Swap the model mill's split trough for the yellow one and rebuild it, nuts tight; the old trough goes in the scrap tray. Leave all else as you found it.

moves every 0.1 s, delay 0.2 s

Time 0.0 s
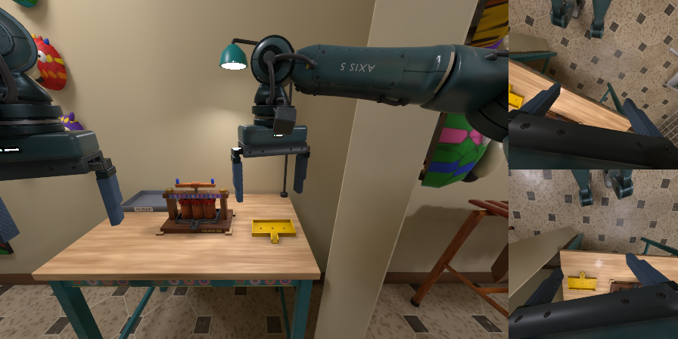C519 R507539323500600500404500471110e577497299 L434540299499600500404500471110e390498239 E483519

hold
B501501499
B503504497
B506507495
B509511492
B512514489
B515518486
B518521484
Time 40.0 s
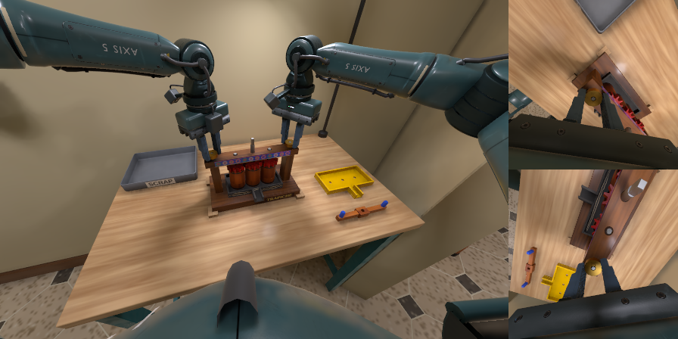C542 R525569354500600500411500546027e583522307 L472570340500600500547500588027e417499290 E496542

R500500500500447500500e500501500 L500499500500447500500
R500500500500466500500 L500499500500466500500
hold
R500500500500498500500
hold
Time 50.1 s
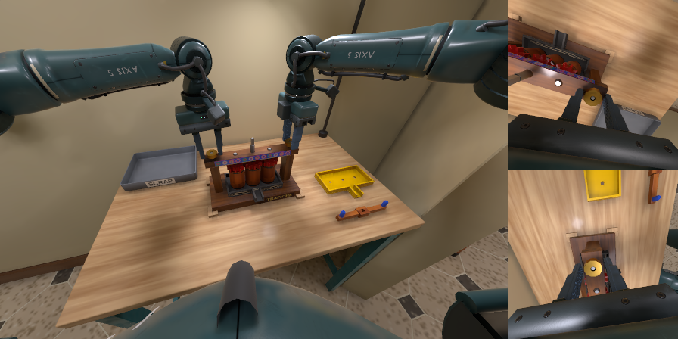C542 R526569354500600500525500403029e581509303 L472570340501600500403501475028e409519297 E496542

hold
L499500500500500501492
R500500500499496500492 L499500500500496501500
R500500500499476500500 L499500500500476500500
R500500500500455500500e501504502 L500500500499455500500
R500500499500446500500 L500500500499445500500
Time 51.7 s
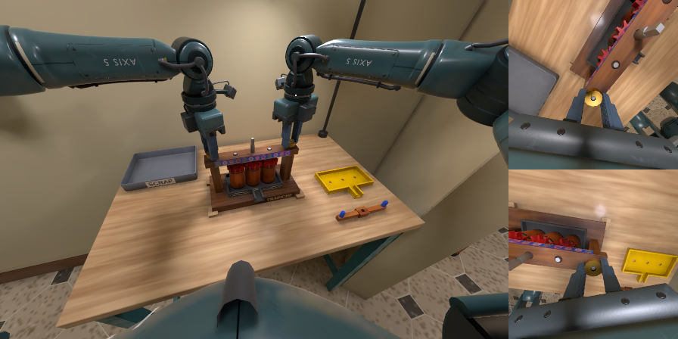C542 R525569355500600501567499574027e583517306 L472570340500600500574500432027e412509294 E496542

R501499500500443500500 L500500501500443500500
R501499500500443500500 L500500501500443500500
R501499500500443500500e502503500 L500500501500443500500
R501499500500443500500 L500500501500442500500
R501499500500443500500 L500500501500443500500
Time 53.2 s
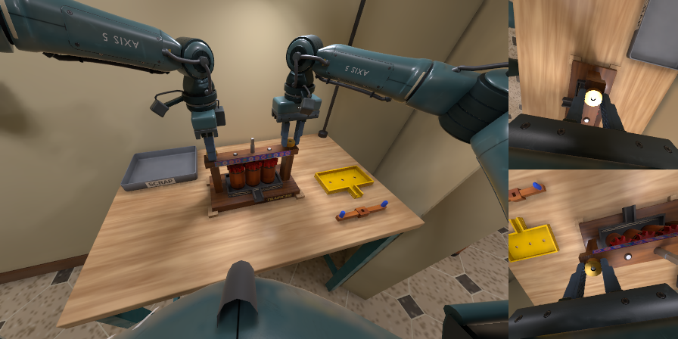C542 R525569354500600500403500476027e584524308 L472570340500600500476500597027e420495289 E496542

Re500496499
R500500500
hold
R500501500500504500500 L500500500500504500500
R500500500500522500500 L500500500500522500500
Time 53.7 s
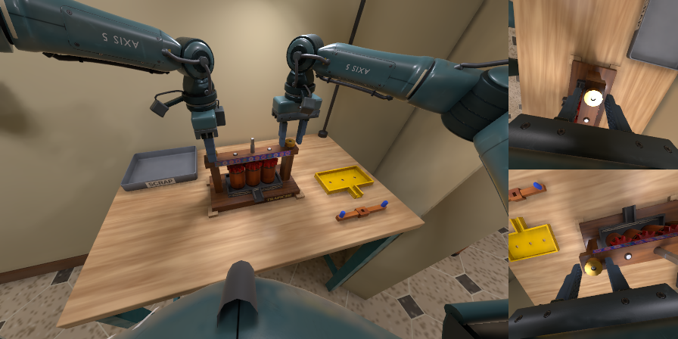C542 R526569354500600500403500475042e584523307 L472570340500600500476500597042e420495289 E496542

R500500500500541500500 L500500500500541500500
R499500500500550500500 L500500500500550500500
R499500500499553500500 L499500500500552500500
R500500500499553500500e500494498 L500500500500552500500e494509504
R500500500500552500500 L500500500500553500500
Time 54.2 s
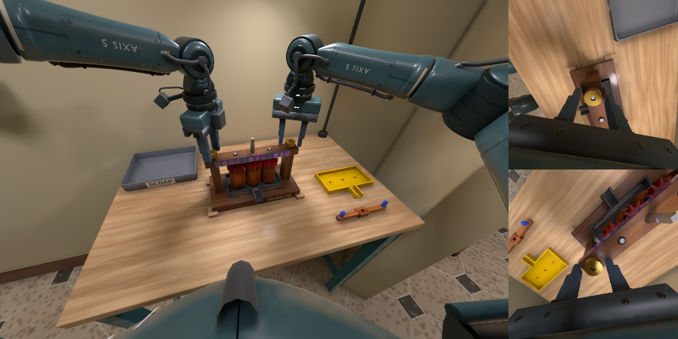C542 R525569354500600500411500545042e583523307 L472570340500600500545500589042e416500291 E496542

R500500500500552500500 L500500500500552500500
R500501500500552500500 L500501500500552500500
R500500500500552500500 L500500500500552500500
R501499500500552500500e499492498 L500500500500552500500
R501500500500553500500 L500500500500552500500e496508502
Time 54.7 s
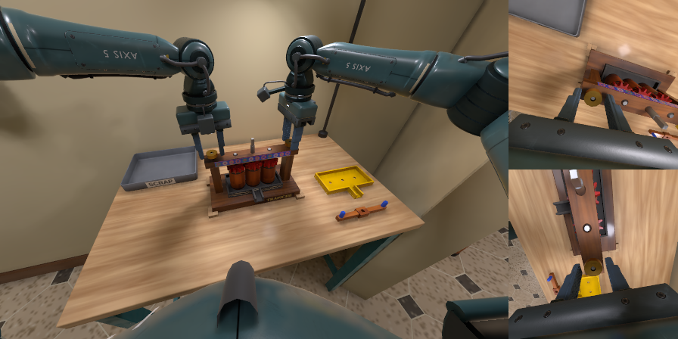C542 R525569354500600500487500599042e583520307 L472570340500600500599500512042e413506293 E496542

R500500500500553500500 L499500500500552500500
R500500500500552499500 L500500500500553500500
R499500500500552499500 L500501500500553500500
R499500500500553500500 L500500500500552499500e497507502
R500500500500549500479 L500500500500548500479
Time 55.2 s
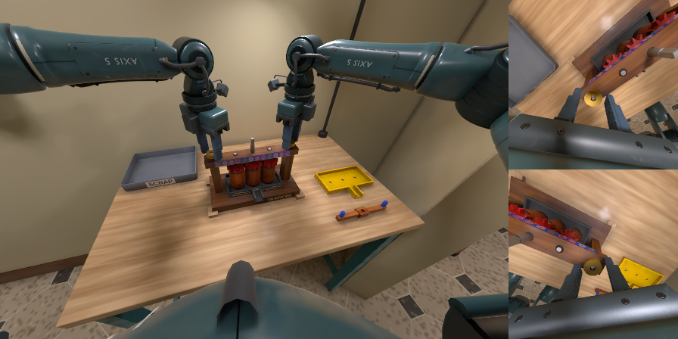C542 R525569354500600500576499565042e583516306 L472570340500600500564501424042e411511295 E496542

R500500500500531500500 L500500500500531500500
R500500500
L500500500500502500500
hold
hold
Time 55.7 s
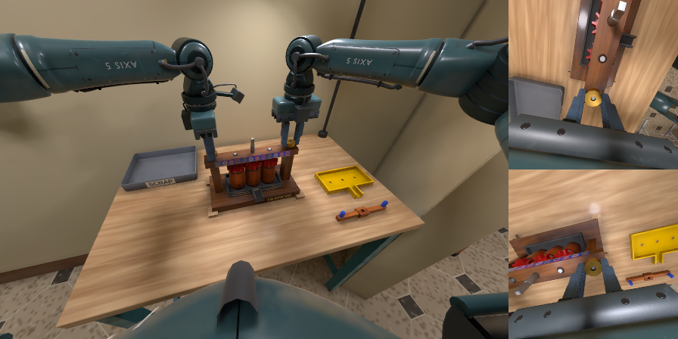C542 R525569354500600500597500524027e582515305 L472570340500600500523500403027e411513295 E496542

R500500499500496500492 L500500500500496500492
R500500499500478500500 L500500500500478500500
R500500499500459500500 L500500500500458500500
R500500500500449500500 L500500500500449500500e503490497
R500500500500447500500 L500500501500448500500
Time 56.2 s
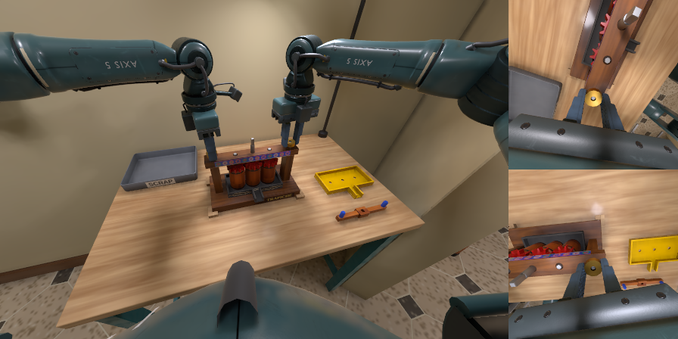C542 R525569354500600500585500552027e583517306 L472570340500600500552500415027e411512295 E496542

R500500500500447500500e501503500 L500500501500448500500
R500500499500447500500 L500500501500447500500
R500500499500448500500 L500500501500448500500
R500500499500448501500 L500500501500448500500e505488496
R500500500500447501500 L500500501500447500500
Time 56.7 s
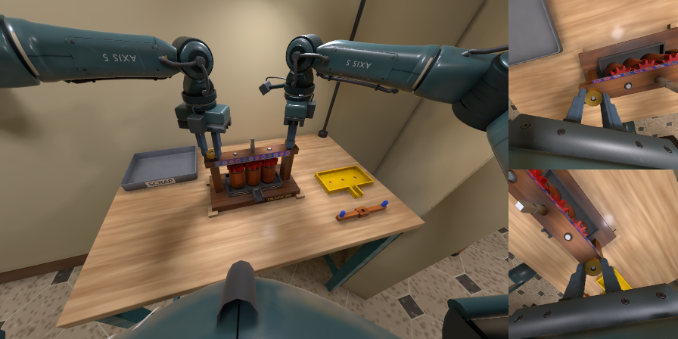C542 R525569354500600500503500600027e583519306 L472570340500600500600500496027e413507293 E496542

R500500500500447500500 L500500501500447500500
R500500500500448500500 L500500500500448500500
R500499500500448500500 L500499500500448500500
R500499500500448500500e500501500 L500499500499448500500e508487495
R500498499500448500500 L500498500499448500500
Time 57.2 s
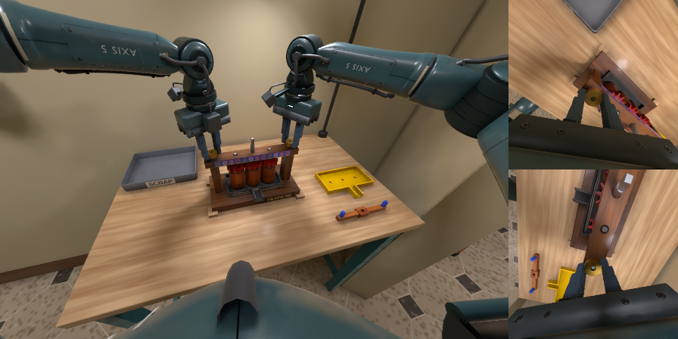C542 R525569354500600500418500558027e584522307 L472570340500600500559500581027e416501291 E496542

R500497500500448500500 L500497500500448500500
R500497500500451500500 L500497500500451500500
R500499500500469500500 L500498500500469500500
R500500500500489500500
L500500500500499500500
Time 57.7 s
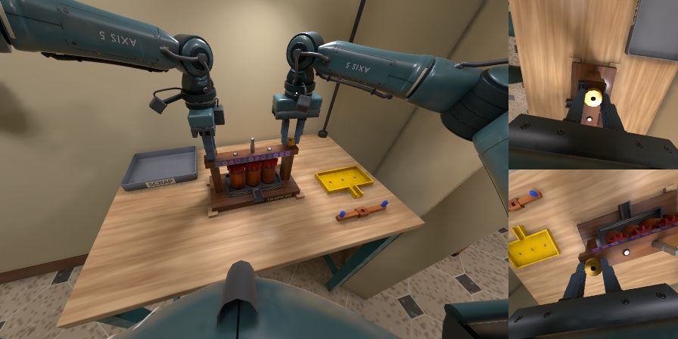C542 R525568354500600500403500477027e583523308 L472569340500600500478500598027e420495288 E496542

hold
R500498500 L501499500
R501491500 L501492500
R501485498500502500500 L500485499500502500500
R502493488500511500500 L498486494500509500500
R504506477500521500500 L496494489500519500500
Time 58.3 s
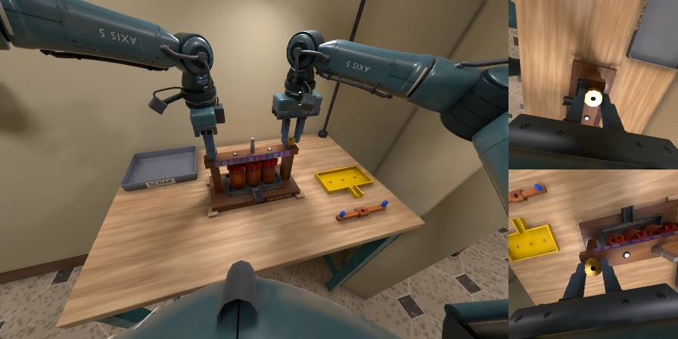C542 R526565354500600500403500476027e583522307 L472567340500600500477500597027e420494287 E496542

R506520467500530500500e523502490 L493504483500531500500
R507529460499537500500 L492510478500540500500
R508532456499540500500 L491514476500545500500
R509533456499541500500 L491515475500548500500
R508532457499541500500 L491516474500548500500e479510494
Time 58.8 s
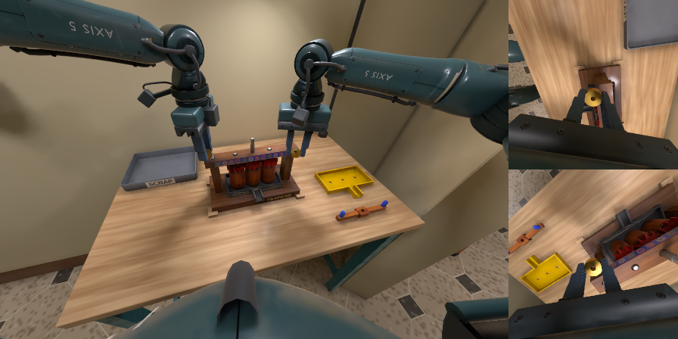C542 R528574338500600500404500527027e596524302 L469567332500600500529500596027e410496285 E496542

R508532457499541500500 L491516474500548500500e480510494
R508532456500540500500 L491516474500549500500e480512495
R508532458500539500500 L491517475500549500500e481513495
R506530465499533500500 L491518476500548500500
R504526475499524500500 L492519478500548500500
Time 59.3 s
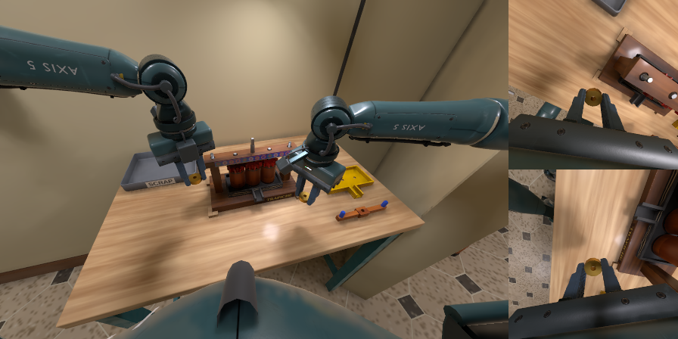C542 R533592315500600501448500585027e606530295 L464576318500600500594500535027e399502282 E496542

R502520487500513500500 L492520479500548500500
R501514496 L493522480500548500500
R500508499500501500500 L493524481500549500500e490515499
L494525483500549500500e492512499
L495524485500545500500
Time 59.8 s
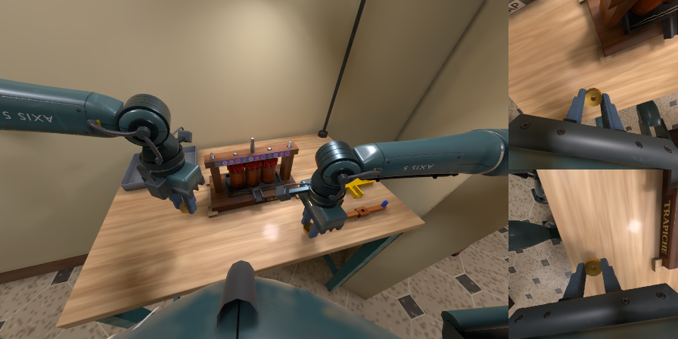C542 R534603306500600500476500597027e608535295 L459587306500600500585500447027e391512280 E496542

L496523488500539500500
L497521491500530500500
L497519494500520500500
L498516497500511500500
L500512499
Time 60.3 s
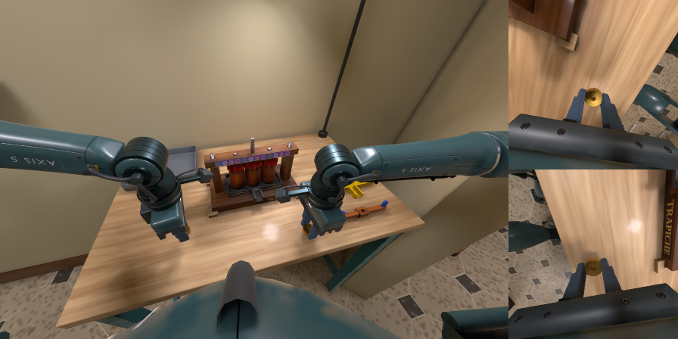C542 R534603306500600500476500597027e608535295 L457600299500600500529500404027e388519281 E496542

L500507499
hold
L500500500
hold
hold
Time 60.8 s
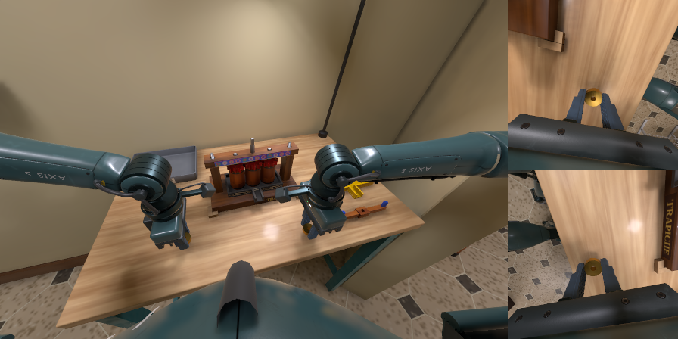C542 R534603306500600500476500597027e608535295 L457604299500600500524500403027e388521282 E496542

hold
R500501500 L500501500
R500503500 L500503500
R500505501 L500505500
R500505501 L500505500
R500504500 L500505500
R500504500 L500506500
R500505500 L500506500
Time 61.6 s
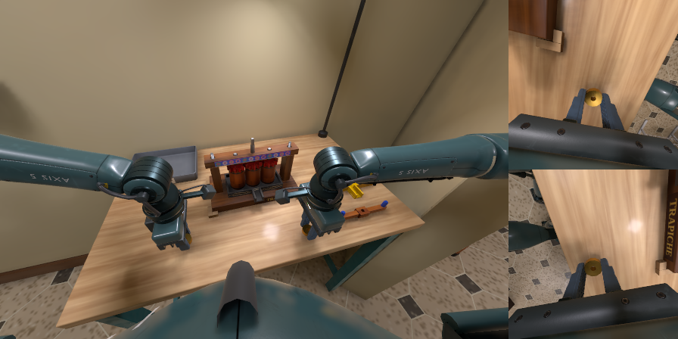C542 R534605306500600500476500597027e607536295 L457606299500600500524500403027e388522283 E496542

R500505500 L500505500
R500505500 L500505500
R500505500e499498501 L500506500
R500504500 L500506500
R500500500 L500500500
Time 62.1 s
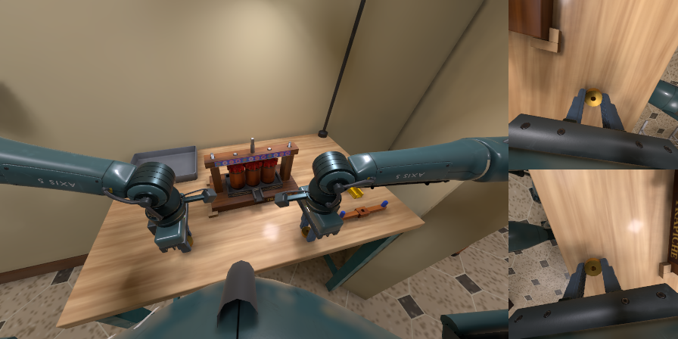C542 R534608306500600500476500597027e607537295 L457609299500600500524500403027e389524284 E496542

hold
hold
hold
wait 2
R500500500500500500514 L500500500500500500514
hold
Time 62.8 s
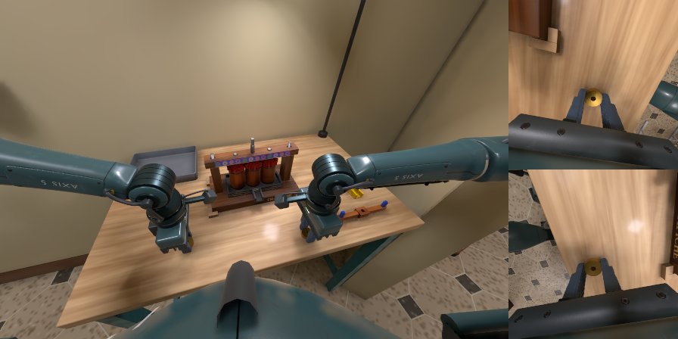C542 R534609306500600500476500597027e607536295 L457610299500600500524500403027e389524284 E496542

hold
hold
hold
hold
R500492500 L500491500
R501484501 L500481501500500501517
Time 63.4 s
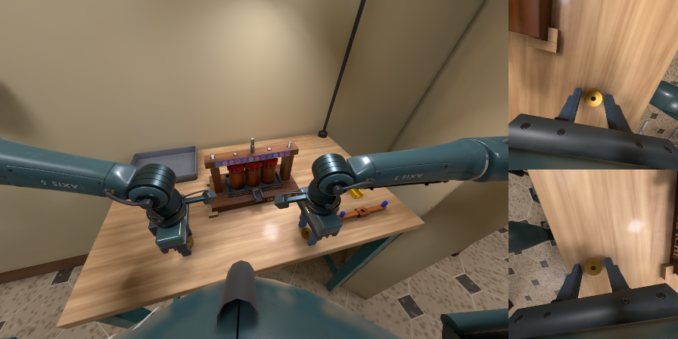C542 R534609306500600500476500597041e607536295 L457610299500600500524500403041e389524284 E496542

R506476506 L504469504
R512470513 L508459509
R517467519 L511452513
R519466522 L513450515e510476498
R521467524 L515451516e514476500
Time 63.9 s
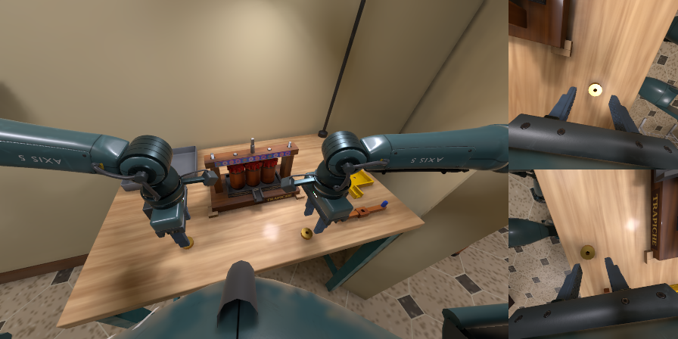C542 R539595311500600500476500597041e611531291 L460591302499600500524501403058e390516282 E496542

R522467525 L516453518e515478502
R523467526 L520458524e522482508
R522466526500500499500 L525465530e529485514
R522468525 L530476535
R520470523 L533486538
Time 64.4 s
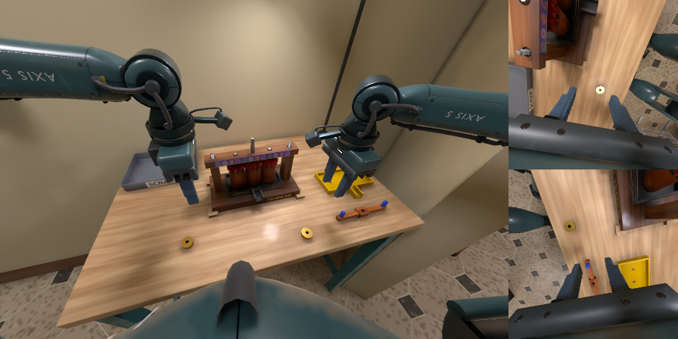C542 R551576324500600500476500597041e615526285 L470567314499600500524500403058e401504285 E496542

R518474520 L535495540
R515478517 L535499541
R510485512 L535501542500500499500
R506491507 L534502541
R503496504 L529506535
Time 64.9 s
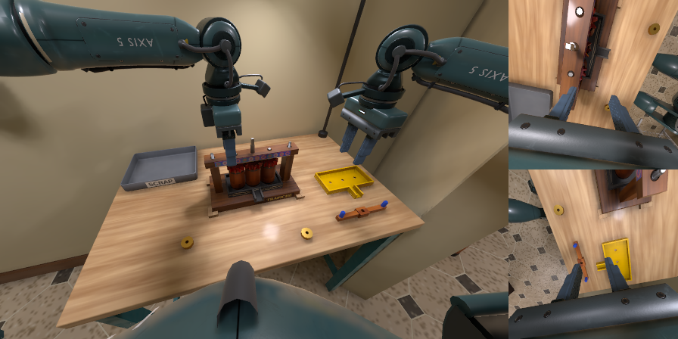C542 R560563334500600500476500597041e615523285 L489563335500600499524499403058e424506297 E496542

L522509526
L512512515
L503512506
L499508501
L499503500
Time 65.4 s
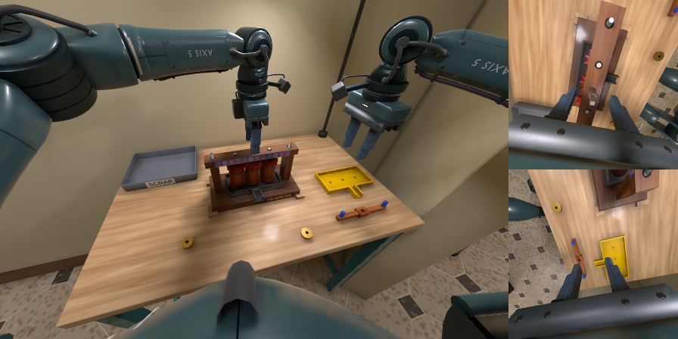C542 R561562335500600500476500597041e614522285 L499568347500600499523499403058e439512302 E496542

hold
hold
L500505500
L500510500
L500514501
L500515501
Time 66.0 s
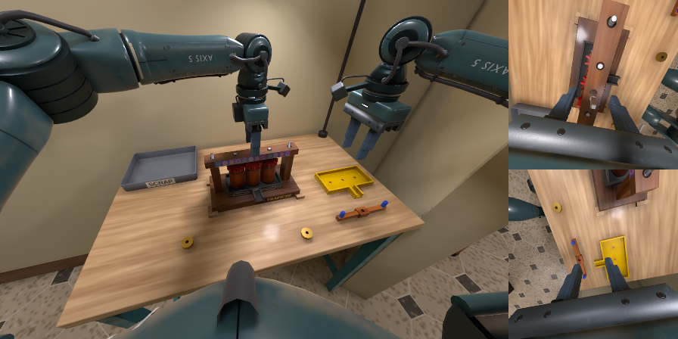C542 R561562335500600500476500597041e614522285 L499570347500600500524500403058e438513302 E496542

L500512500e501502501
L500508500
L500504500
hold
hold
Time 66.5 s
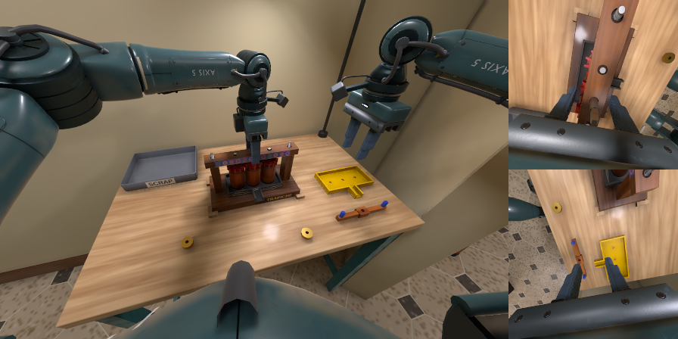C542 R561562335500600500476500597041e614522285 L499576347500600500524500403058e438515303 E496542

L500500500500500500470
hold
hold
hold
hold
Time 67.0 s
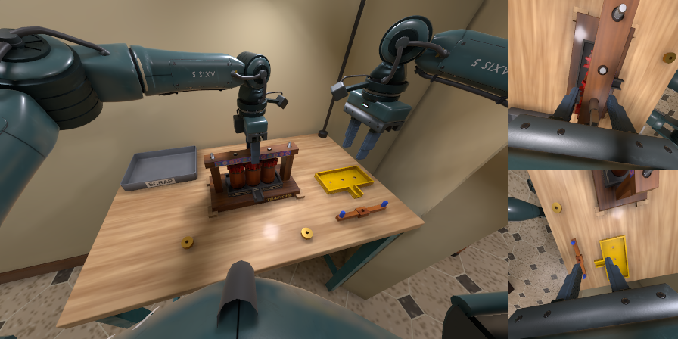C542 R561562335500600500476500597041e614522285 L499576347500600500524500403042e438515303 E496542

L500500500
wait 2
L500492500500500500490
L500482500
L501472500
L500467500
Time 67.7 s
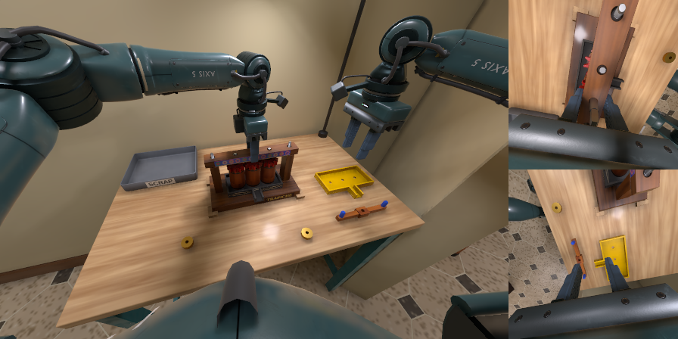C542 R561562335500600500476500597041e614522285 L499574347500600500524500403036e438513302 E496542

L500464499
L499467495
L497485481
R499499500500500500535 L493505467
R494496501500499500500 L490518458
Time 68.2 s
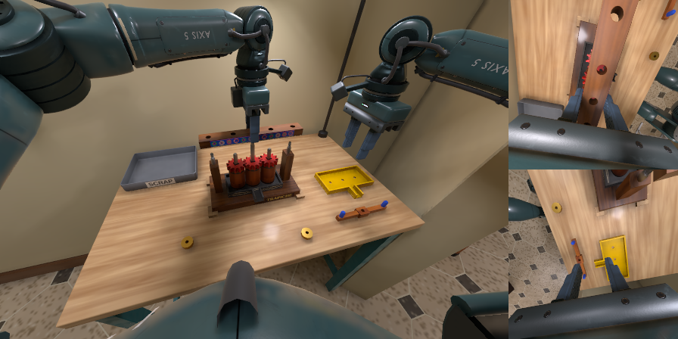C542 R561562335500600500476500597041e614522285 L499557345500600500524500403036e437506299 E496542

R489492502 L490523455e471494492
R481490504500498500500 L490525453
R474489505500496500500 L490525453
R468491507500496500500e478488517 L490526455
R464493508500496500500e474487518 L491528457
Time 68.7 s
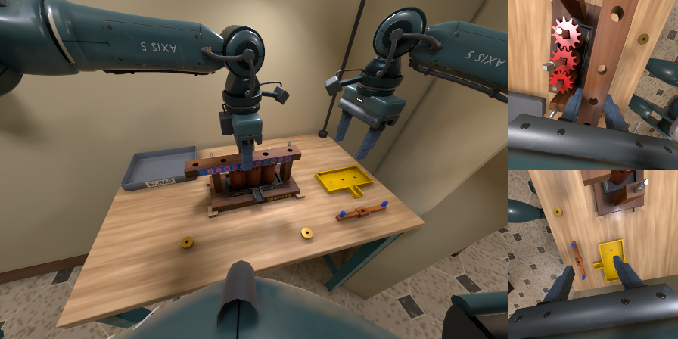C542 R554559336500600500473500596076e609520290 L494568322500600500524500403036e422504295 E496542

R461495508500495500500 L492532460500500501500
R459497508500495500500 L492536462
R459499508500495500500 L493540466
R459500508500495501500 L494541471
R459501509500495501500 L495538478e507511508
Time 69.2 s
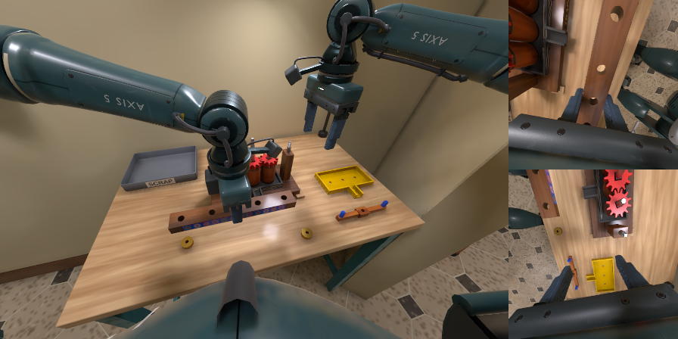C542 R534555340501600499465501594076e593515300 L489586299499600500524501403036e418507295 E496542

R459501509501496500500 L497531485e508510507
R459503508501496500500 L499522493e506509506
R461506508500495500500 L500514498e505506504
R465509507500495500500 L500507500
R470512506501496501500
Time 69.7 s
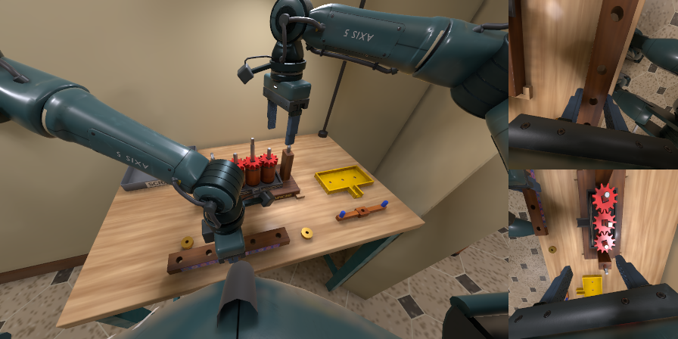C542 R511556345500600499457501590076e573514308 L487603291499600500523500403036e421512299 E496542

R478514505501497501500
R485515503
R492513502
R498510501500500500500
R500506500
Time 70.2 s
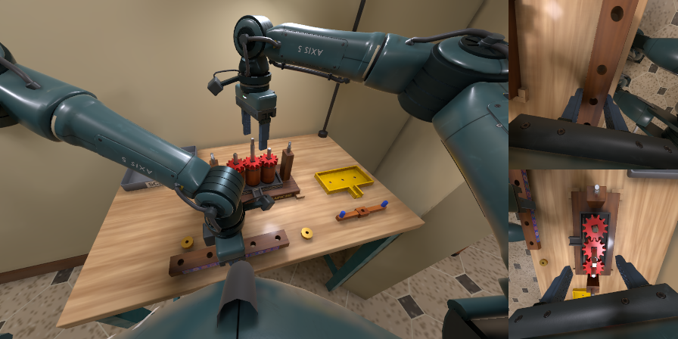C542 R498563348500600500452500588076e563517311 L487604290499600500523500403036e421512299 E496542

hold
hold
hold
R500505499 L500504500
R500512499 L500509500
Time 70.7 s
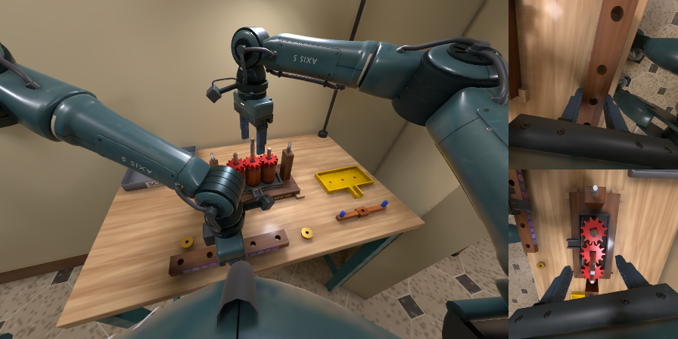C542 R498566348500600500452500588076e563518311 L487604291499600500523500403036e421512299 E496542

R500519500 L500510501
R500523500 L500509500
R500524500 L500508500
R501522500 L500507500
R501516500 L500504500
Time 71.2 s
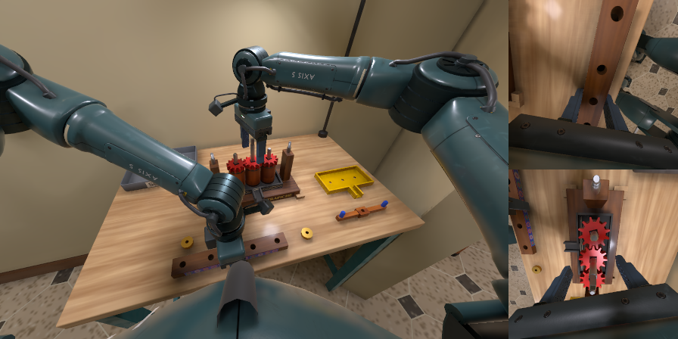C542 R498576348500600500452500588076e564523312 L487609291499600500523500403036e423515300 E496542

R500510500
R500505500
hold
R500500500
R499500500500500500471 L499502500500500500514
